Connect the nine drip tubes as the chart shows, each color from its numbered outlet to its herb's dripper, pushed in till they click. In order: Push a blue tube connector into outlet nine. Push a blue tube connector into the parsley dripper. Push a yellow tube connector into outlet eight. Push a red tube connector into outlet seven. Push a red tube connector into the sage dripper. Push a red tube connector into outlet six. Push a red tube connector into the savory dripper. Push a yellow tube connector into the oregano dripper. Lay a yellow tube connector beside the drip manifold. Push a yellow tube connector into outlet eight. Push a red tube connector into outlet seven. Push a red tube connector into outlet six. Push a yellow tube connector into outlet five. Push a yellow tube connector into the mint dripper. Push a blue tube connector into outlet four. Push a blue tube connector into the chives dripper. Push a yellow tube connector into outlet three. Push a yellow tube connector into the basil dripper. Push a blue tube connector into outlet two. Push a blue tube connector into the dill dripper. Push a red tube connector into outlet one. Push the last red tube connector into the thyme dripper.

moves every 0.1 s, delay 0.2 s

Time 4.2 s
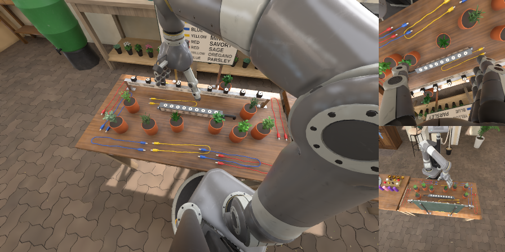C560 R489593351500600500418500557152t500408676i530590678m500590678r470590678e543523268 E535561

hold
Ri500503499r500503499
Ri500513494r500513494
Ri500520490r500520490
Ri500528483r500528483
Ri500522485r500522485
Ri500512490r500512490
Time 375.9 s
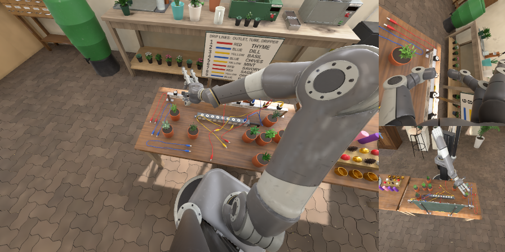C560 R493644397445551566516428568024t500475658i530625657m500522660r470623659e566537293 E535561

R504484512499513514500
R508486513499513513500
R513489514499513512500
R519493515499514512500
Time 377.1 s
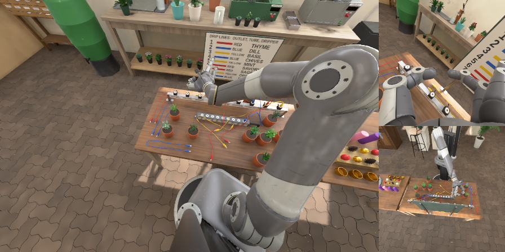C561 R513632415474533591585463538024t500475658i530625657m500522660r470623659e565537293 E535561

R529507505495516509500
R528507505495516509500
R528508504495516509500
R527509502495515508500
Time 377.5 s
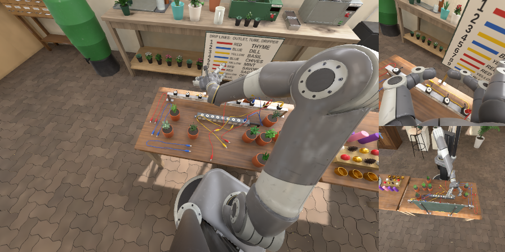C560 R526635418490537592596478519024t500475658i530625657m500522660r470623659e564537294 E535561

R526512497493515508500
R525515492492515508500
R523516489491515507500
R525517489491515507500
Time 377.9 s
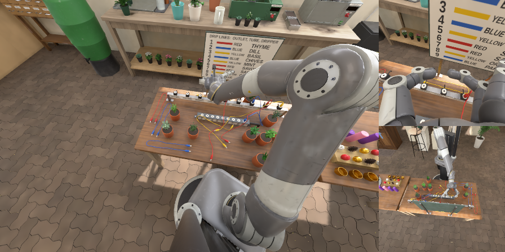C560 R539641417507546588600494495024t500475658i530625657m500522660r470623659e561537293 E535561

R524517489491515507500
R524518489491515507500
R521519487490514507500
R518520485488513507500
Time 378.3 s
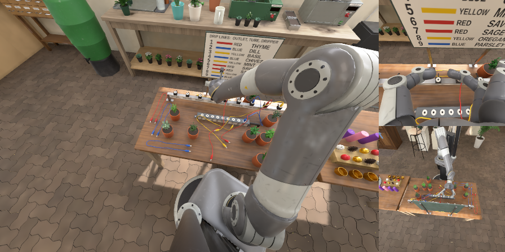C560 R549648413519558579597502475024t500475658i530625657m500522660r470623659e559536293 E535561

R514520483488513507500
R512521481487512507500
R511522480487512508500
R512522480487512508500
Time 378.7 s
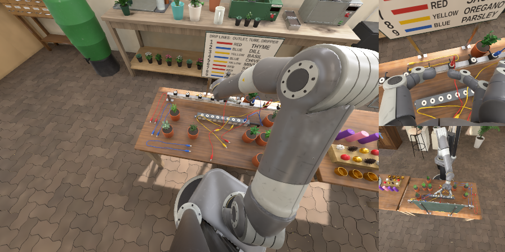C560 R556657405526572564589507456024t500475658i530625657m500522660r470623659e557537294 E535561

R510522479487511507500
R508520479486510508500
R503517476485509508500
R499514474484508509500
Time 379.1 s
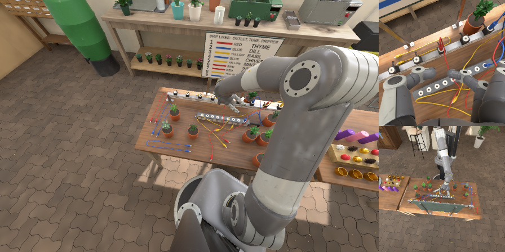C561 R561668395525587542578507438024t500475658i530625657m500522660r470623659e562539297 E535561

R497512474484508509500
R497512475485507509500
R496512474485507510500e526513506
R496510475485506510500e531515506
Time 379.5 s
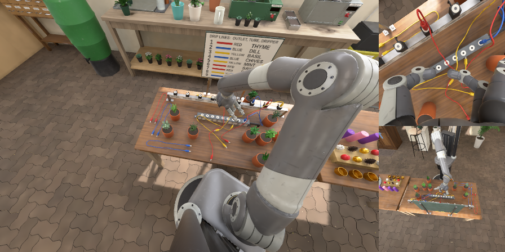C560 R560673385518596521571502429024t500475658i530625657m500522660r470623659e569542298 E535561

R498505485490504506500e522512504
hold
hold
hold
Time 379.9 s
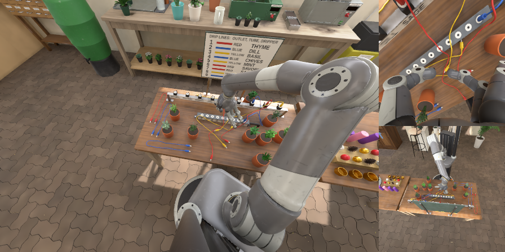C561 R558677376508600504565498424024t500475658i530625657m500522660r470623659e578547300 E535561

hold
hold
R496499489494501505500e517508500
R491496479488502510500e533516499
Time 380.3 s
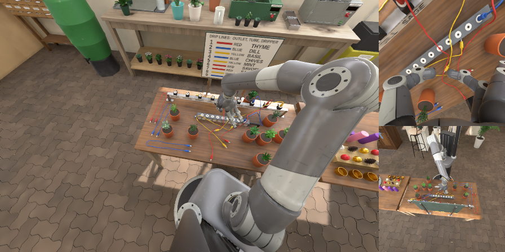C560 R559676376508600504565497424024t500475658i530625657m500522660r470623659e579547300 E535561

R491495476486502512500e537521500
R488496476485502512500e542530502
R488498476485502512500e550544503
R491503479486502512500e553556503
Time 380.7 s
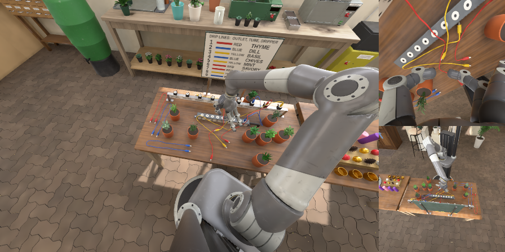C560 R554675366493599485564493423024t500475658i530625657m500522660r470623659e595556300 E535561

R499522490491501508500e542561508
R504543499e524553512
R504554504e510543514
R504553503e504536513
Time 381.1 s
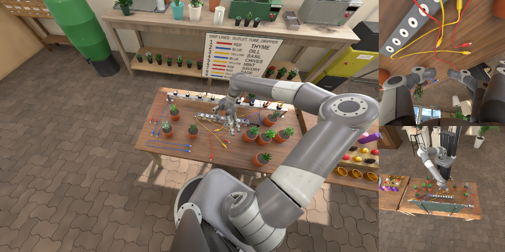C560 R551681361481594472563490423024t500475658i530625657m500522660r470623659e610574301 E535561

R504543502e502528510
R503530501e502520506
R501515501e500508503
R501505500e499500501
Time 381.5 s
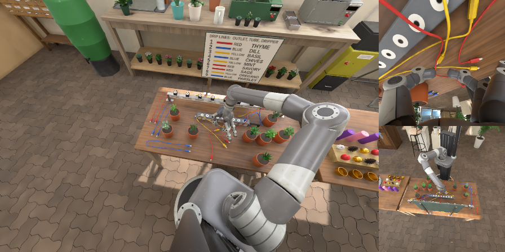C561 R553701361481594471564489424024t500475658i530625657m500522660r470623659e613590306 E535561

Re500499500
hold
R499500499
R495500498500497499500
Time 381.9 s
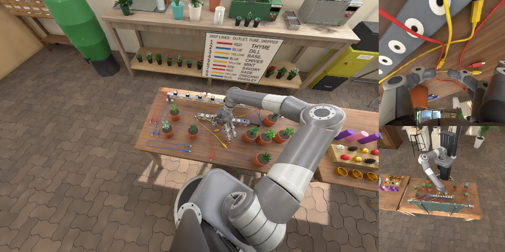C560 R554704362481594472564490423024t500475658i530625657m500522660r470623659e613593307 E535561

R490500496501494499500
R484500494502490498500
R480501491502487498500
R481503492502488498500
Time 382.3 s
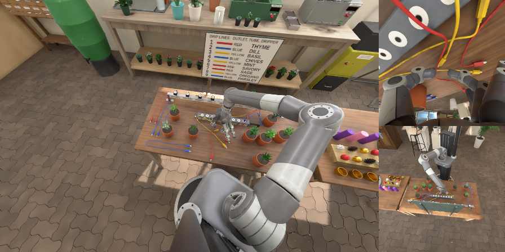C560 R550704360486595472570490429024t500475658i530625657m500522660r470623659e610592309 E535561

R486507494502490498500
R493511496501493499500
R497514499501495499500
R498512503501497499500
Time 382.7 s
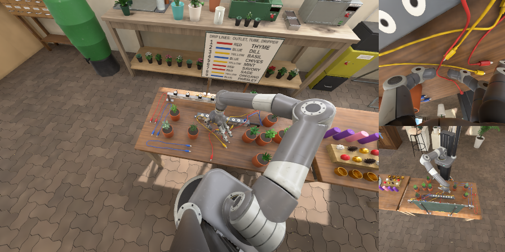C560 R544707357492596472580489441024t500475658i530625657m500522660r470623659e606592313 E535561

R496507505501498500500
R493502508e495509506
R491500511
R491498512500501500500
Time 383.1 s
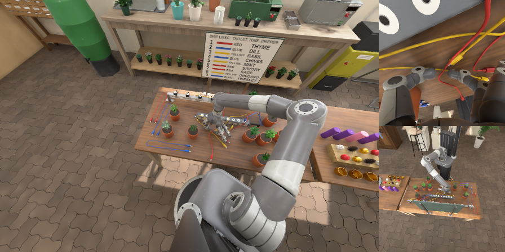C560 R542711360494596473582489444024t500475658i530625657m500522660r470623659e604596315 E535561

R493495510500502500500
R498489505499503501500
R504485500499505501500
R513487498499508501500
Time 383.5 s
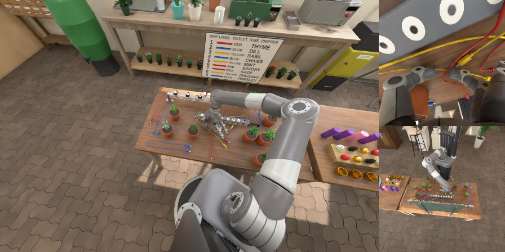C561 R539708363493596472580489441024t500475658i530625657m500522660r470623659e602596317 E535561

R520493497498511502500
R526497497498512502500
R528498498498512502500
R522498498498510502500
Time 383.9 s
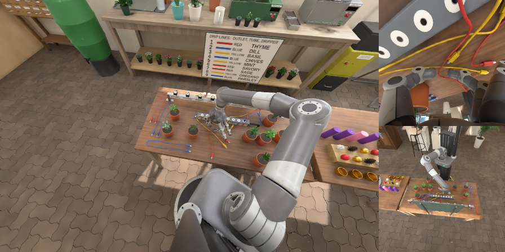C561 R545705363487595472572489432024t500475658i530625657m500522660r470623659e606593313 E535561

R516499499499507501500
R508500500499504501500
hold
R500500500
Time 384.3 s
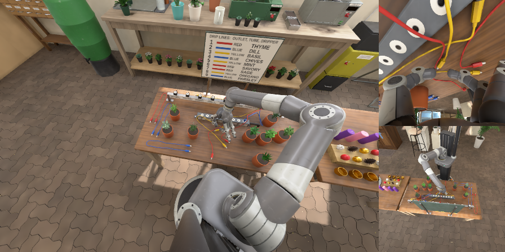C560 R554704362482594472563490423024t500475658i530625657m500522660r470623659e612592308 E535561

hold
hold
hold
hold
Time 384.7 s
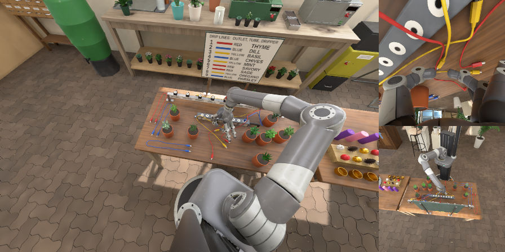C560 R554704362481594472562489423024t500475658i530625657m500522660r470623659e613592307 E535561

hold
hold
hold
hold
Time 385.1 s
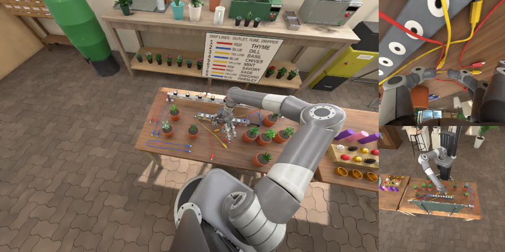C560 R554704362481594472563489423024t500475658i530625657m500522660r470623659e613592307 E535561

hold
hold
hold
R497500498501497499500
